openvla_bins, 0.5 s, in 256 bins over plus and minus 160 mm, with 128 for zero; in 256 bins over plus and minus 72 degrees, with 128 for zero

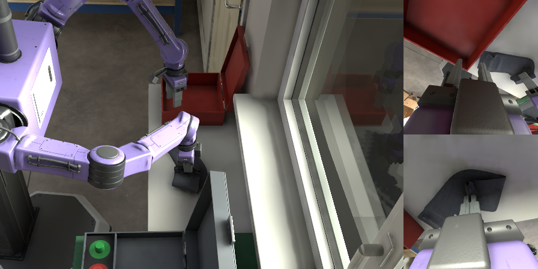R -44 109 1712, 3 64 77, -8 77 -63, 4. L -98 -124 1813, -5 70 71, 47 64 -60, 40. Base. Camera 1384, 7 -67 -74

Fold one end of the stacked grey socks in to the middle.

128 130 134 128 128 128 0 128 128 128 128 128 128 108 128 128 128
